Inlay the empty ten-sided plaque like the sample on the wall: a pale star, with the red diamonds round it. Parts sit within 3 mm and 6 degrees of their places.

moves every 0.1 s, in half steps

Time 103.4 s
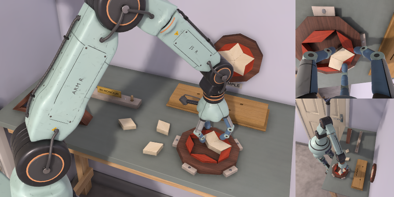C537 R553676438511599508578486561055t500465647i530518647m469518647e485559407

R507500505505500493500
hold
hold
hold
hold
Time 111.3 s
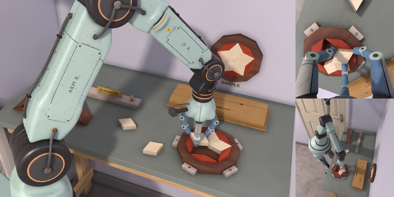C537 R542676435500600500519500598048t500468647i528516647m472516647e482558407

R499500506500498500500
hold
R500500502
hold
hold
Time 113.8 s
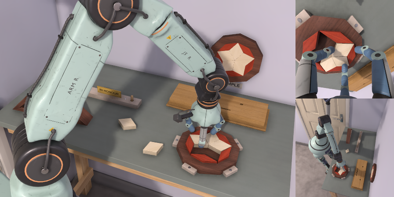C537 R546676436503599517517483597059t500463647i533518647m468519647e483557404

R496474500
R481466496500504498500
R463468492499508494500
R445476490500514484500
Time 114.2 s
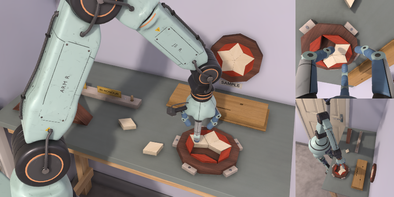C537 R541669435508598516521482596059t500463647i533518647m468519647e476553401

R434486490501520478500
R426492488504526481500
R424498487505530489500
R428502488500530504500
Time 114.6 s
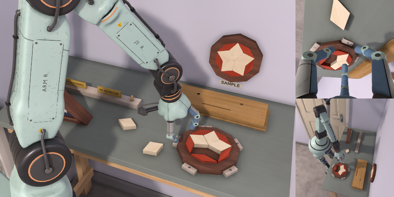C537 R525668433523596515537477590059t500463647i533518647m468519647e458547395

R436502489496528517500
R447506492489522525500
R453510493485520530500
R455522495487516526500
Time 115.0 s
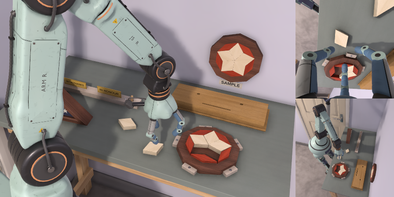C537 R513670430507600505555492583059t500463647i533518647m468519647e456546394

R457532495488512519500
R471532495493508511500
R490528497
R498518498
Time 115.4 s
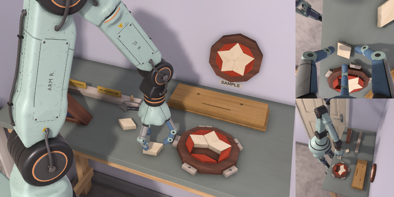C537 R508676429501600500559499580059t500463647i533518647m468519647e460548398

R500506500
hold
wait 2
R500506500
R500512498
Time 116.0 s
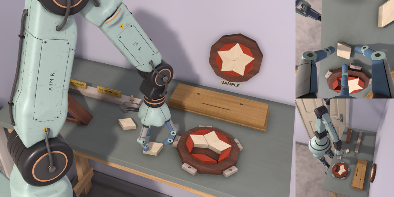C537 R508677430501600500559499580059t500463647i533518647m468519647e461548398

R498520498498502500500
R498524498
R498522500
R500514500
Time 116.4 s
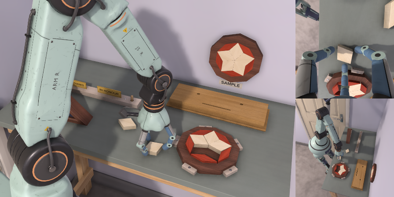C537 R507682429500600500560500580059t500463647i533518647m468519647e464549401

R500506500
R500502500
hold
hold
Rt500506500i495498500m505497500
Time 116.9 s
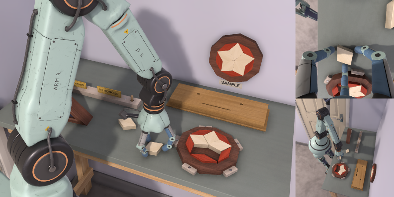C537 R507682429500600500560500580059t500463647i533518647m468519647e465550401

hold
Rt500506500i495498500
Rt500501500i498499500m501499500
Rt500504499i495497499m505497499
Rt500507498i492495497m508495497
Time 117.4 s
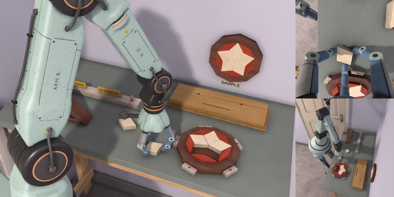C537 R507682429500600500560500580046t500469647i527516647m473515647e465550401

hold
Ri493496498m507496498
Rm507497498
hold
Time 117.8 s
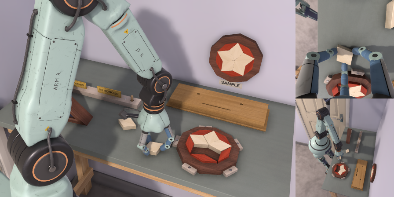C537 R507682429500600500560500580044t500471646i527515646m474515646e465550401

hold
R500488500
R502474500502500500500
R510458499505498495500
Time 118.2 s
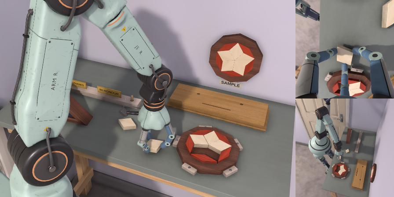C537 R508679429501600501560499580044t500471646i527515646m474515646e463549399

R520446496509496489500
R527452493512496481500
R533468492515496474500
R540480493517494470500
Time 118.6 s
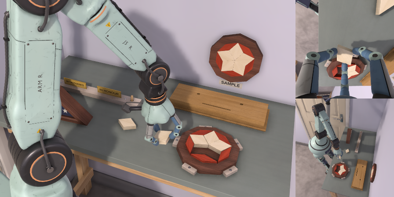C537 R515670428517598511555481581044t500471646i527516646m474515646e453546392

R543488491515494470500
R551492488507494477500
R559496489499492488500
R560500493490492503500
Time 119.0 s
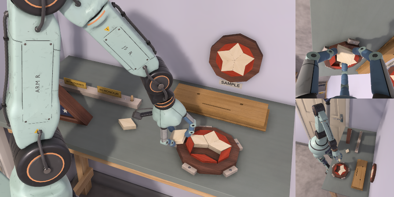C537 R527668426528595516548472583044t500471646i527516646m474515646e453546392

R556502496484492518500
R550502494483494526500
R548506494483496528500
R548512494485496526500
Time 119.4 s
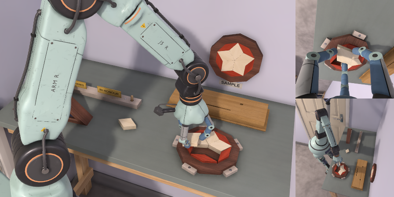C537 R537669425509600504547492588044t500471646i527516646m474515646e468550398

R547518492488496521500
R532520494493498513500
R514522498
R502514500500500500500
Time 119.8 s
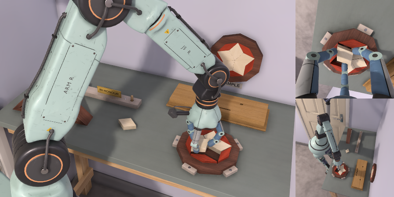C537 R543673424500600500546500589044t500471646i527516646m474515646e480555402

R500504500
hold
Rm507498498
hold
hold
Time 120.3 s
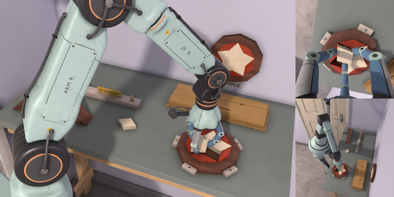C537 R543673424500600500546500589044t500471646i527516646m474515646e480555402

R502504500
R502506500500502500500
R502508500
R500508500
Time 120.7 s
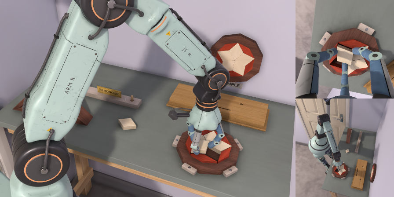C537 R543675424500600500547500588044t500471646i527516646m474515646e481556402

R500506500
R500506500
R498504500500498500500
R496500500
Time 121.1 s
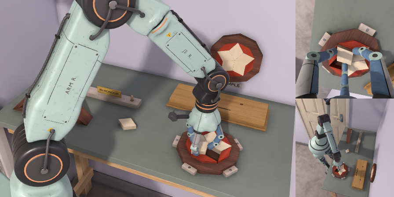C537 R543676424500600500546500589044t500471646i527516646m474515646e481556403

Ri492496497
hold
hold
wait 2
Rt500502499i496498499m503498499
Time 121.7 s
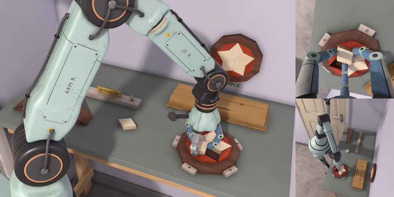C537 R543676424500600500546500589044t500471646i527516646m474515646e481556403

Rt500499500i500500501m501500500
Rt500498500i502501500m498501500
Rt500496500i503502500m496502500
Rt500496500i503502499m496502500
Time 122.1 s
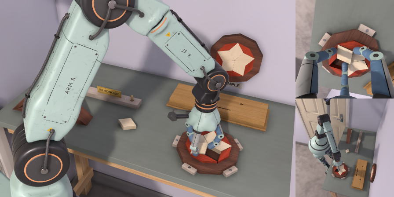C537 R543676424500600500546500589050t500468646i529517647m472516646e481556403

Rt500496500i502501500
hold
hold
R500502498499500508500
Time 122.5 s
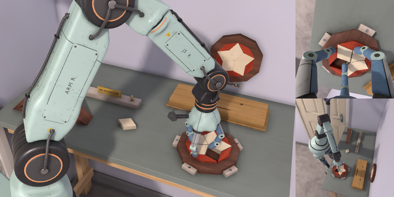C537 R543676424499600500546500589055t500465646i531518647m470517646e481556403

R501504492499500524500
R501504488499500528500
R495502493498500520500
R490498497499500510500
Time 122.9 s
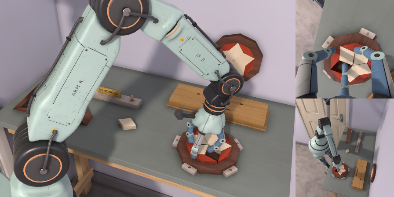C537 R541676422483599499546509588055t500465646i531518647m470517646e488560403

hold
hold
hold
hold
hold
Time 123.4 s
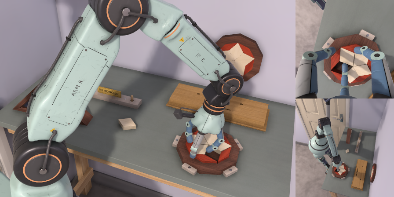C537 R541676422482598499546509589055t500465646i531518647m469518646e488560403

R500490500t500498500i502501500m498501500
R498476502
R485464510502500496500t500498500
R468460520503500492500
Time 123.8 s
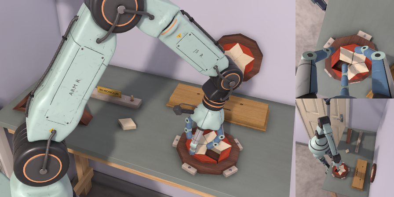C537 R540671423484599500546508589058t500463646i532519647m468518646e484557403

R455468525506500483500
R447478530509500475500
R449486530512502468500
R451490528516502466500
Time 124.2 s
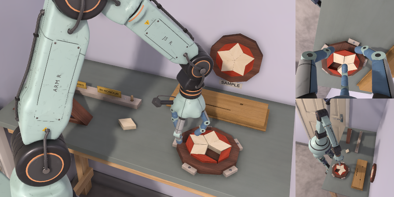C537 R530666429502600506546494588059t500462646i533519647m468519646e467550398

R453494526518500468500
R451496528519500470500
R443498533517500474500
R432498540516498482500
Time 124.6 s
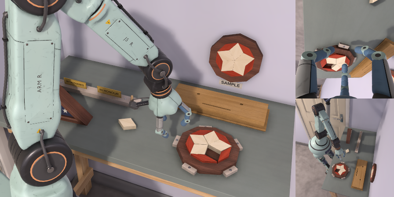C537 R519665436525595519542472586059t500462646i533519647m468519646e451545391

R423500549510498497500
R418502556501498512500
R426504553491498523500
R435506548481498528500
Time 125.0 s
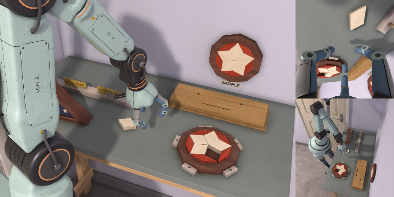C537 R502666447520596521543472586059t500462646i533519647m468519646e449545388

R441512545475498529500
R443518543473498525500
R448532538478500519500
R455542531485500514500
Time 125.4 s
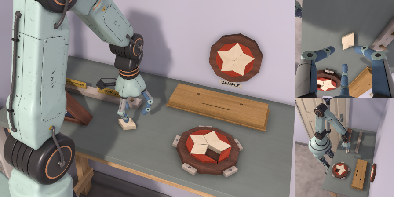C537 R489670456503600503545496589059t500462646i533519647m468519646e457548399

R472538517
R491528505
R500514500
R500506500
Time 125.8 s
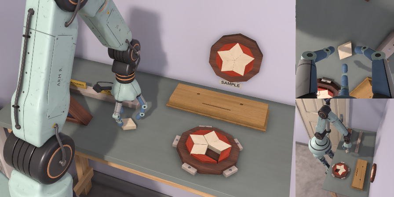C537 R486676458500600500545500589059t500462646i533519647m468519646e459550406

hold
hold
hold
R500504500
R500512500
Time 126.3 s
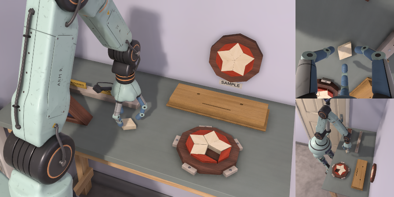C537 R486677458500600500545500589059t500462646i533519647m468519646e460550406

R500520498
R500524498
R500522500500498500500
R500516502
